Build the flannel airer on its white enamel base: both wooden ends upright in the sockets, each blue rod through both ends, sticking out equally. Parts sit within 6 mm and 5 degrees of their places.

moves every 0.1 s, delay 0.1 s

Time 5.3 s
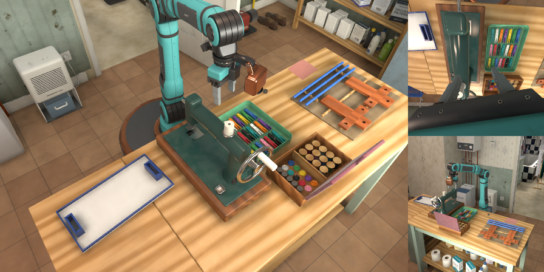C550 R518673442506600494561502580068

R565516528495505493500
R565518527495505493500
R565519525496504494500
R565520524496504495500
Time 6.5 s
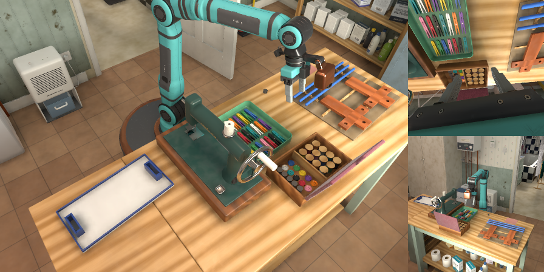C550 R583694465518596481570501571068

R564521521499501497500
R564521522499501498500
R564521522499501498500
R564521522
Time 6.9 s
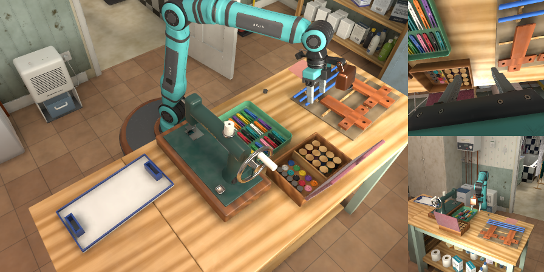C550 R605702472520596479571501570068

R564521522499501498500
R563521523
R563520523499501498500
R563519523
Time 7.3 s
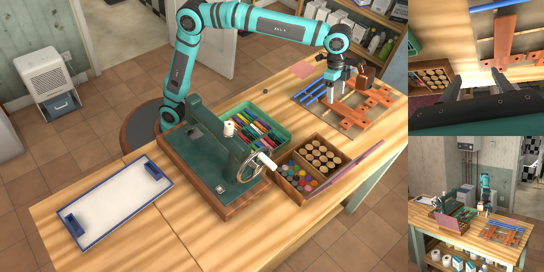C550 R627709479520595477572501570068

R563518523500502499500
R563518524
R564518524500501499500
R563518524499501498500
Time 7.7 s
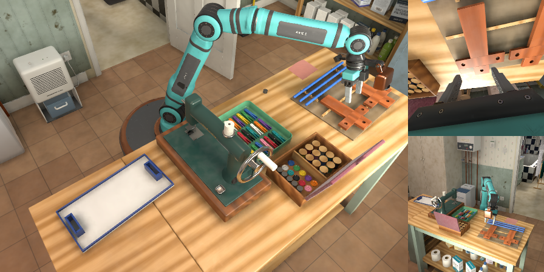C550 R649716487520595477573501568068

R563518525
R563518525499501499500
R563517525500501499500
R562517525500502499500
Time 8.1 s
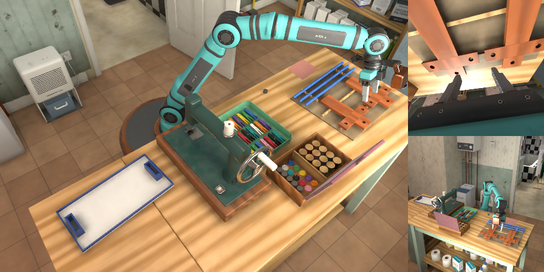C550 R671722496521595475574501567068

R557516523
R550515521499501498500
R540512517
R528509513
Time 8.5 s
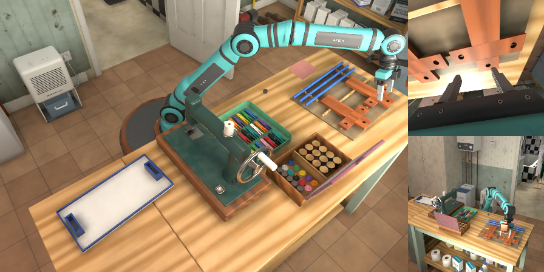C550 R691728503522594474575501566068

R516505507500501499500
R507502503
hold
hold
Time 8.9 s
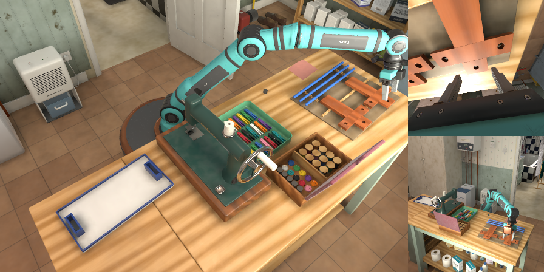C550 R697731506522594474576500565068

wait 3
R498497500
R497497499
hold
hold
R499498500
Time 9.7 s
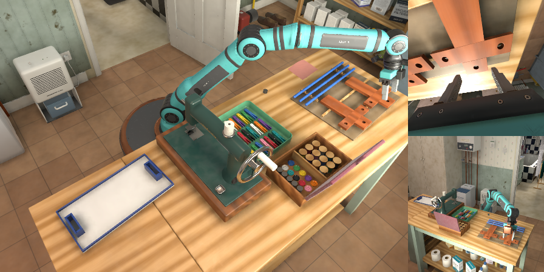C550 R697730506522594474576500566068

hold
hold
R499504500
R500511499500499500500
R501520499
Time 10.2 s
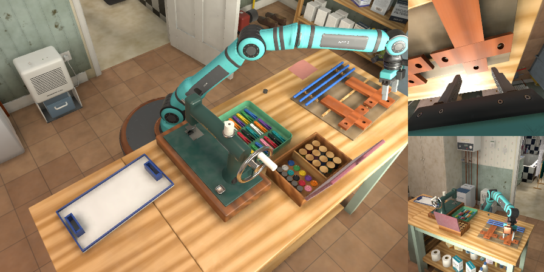C550 R697731506522594474576500566068

R501525499
R500524500
R499519500
hold
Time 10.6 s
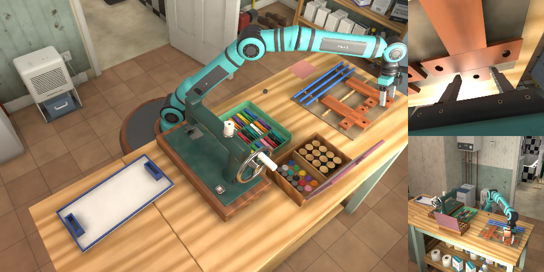C550 R698739506522594474575500566068

R499504500
hold
R499499500500500500497
R498499499500500500496
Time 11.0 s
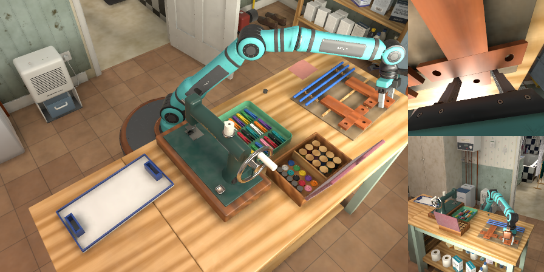C550 R698742506522594474575500566068

R498498499
R498498499500500500497
R499498500
R499498500500500500497
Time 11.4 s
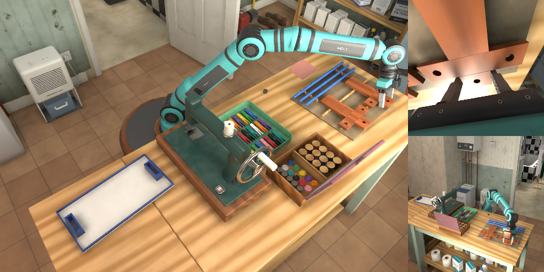C550 R697742506522594474575500566061

hold
hold
R499497500501500500500
R498491500502500501500
R498482501503500503496
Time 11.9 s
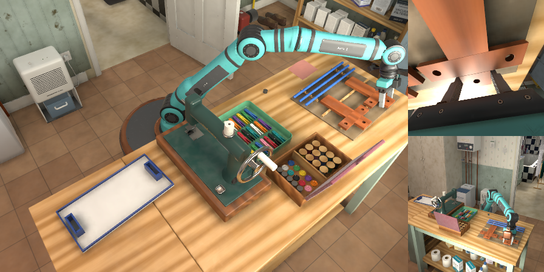C550 R698741506522594475575500566060

R495468504505500504509
R493457507507500506500
R488449511508500506500
R485447514508500507500
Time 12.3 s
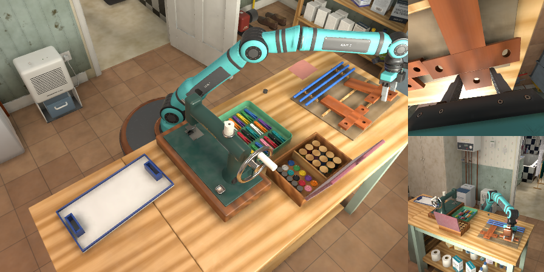C550 R696731507517596480575500566060

R481448519508500507500
R478449523508500507500
R475454526508500507500
R475461527507500507500
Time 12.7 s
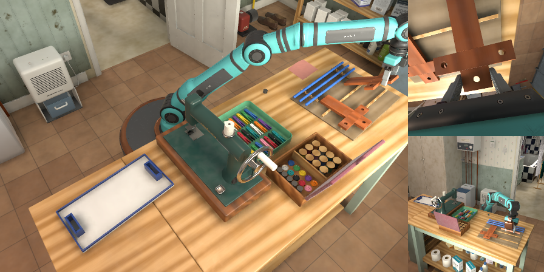C550 R691714514510599489575500566060

R478471523506500506500
R483480518504500504500
R489489510503500502500
R494494505
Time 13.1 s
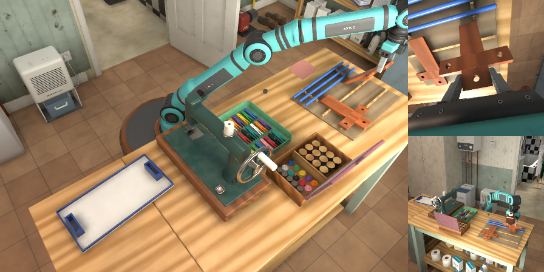C550 R684705521504600495575500566060

hold
R498498500
hold
hold
R500489497500500500490
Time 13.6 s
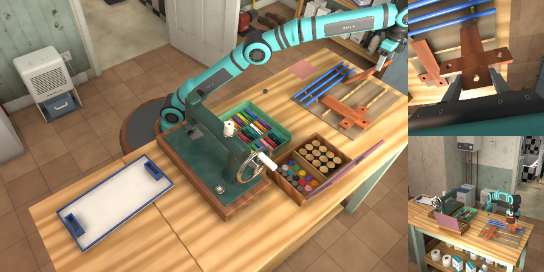C550 R683705522503600496575500566060

R500479494500501500500
R487468487500503499500
R469461479499505497500
R448454472498506495500
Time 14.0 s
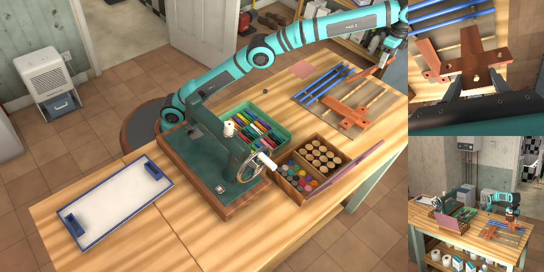C550 R683698519504600496576500565060

R435450467498507494500
R429451463498507494500
R428453462498507494500
R426455461498507495500
